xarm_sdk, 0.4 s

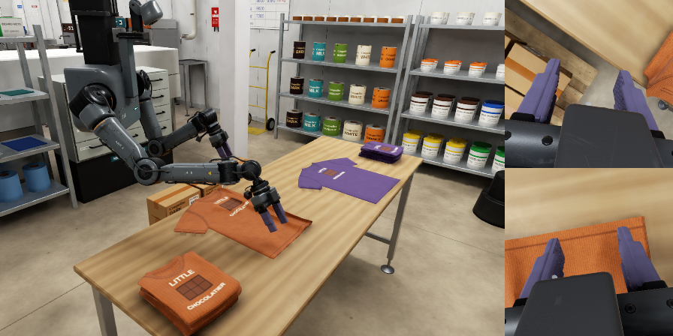R 746 -447 85, 48 -33 -81, -56 -83 0, 59. L 510 64 124, 44 -8 -89, -17 -99 0, 59. Base. Camera 691 -1452 730, -4 92 -40, 100 5 2
right.set_servo_cartesian([746.2, -446.7, 84.8, 179.9, -35.7, -34.1])
right.set_gripper_position(531)
left.set_servo_cartesian([509.5, 64.0, 124.2, 179.8, -26.5, -9.8])
left.set_gripper_position(535)
base.move(0.0, 0.0, 0.0)

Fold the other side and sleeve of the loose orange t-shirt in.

right.set_servo_cartesian([749.4, -448.5, 76.7, 180.0, -36.3, -34.2])
left.set_servo_cartesian([479.1, -25.9, 109.8, 179.5, -27.4, -16.2])
base.move(0.0, 0.1, 0.0)
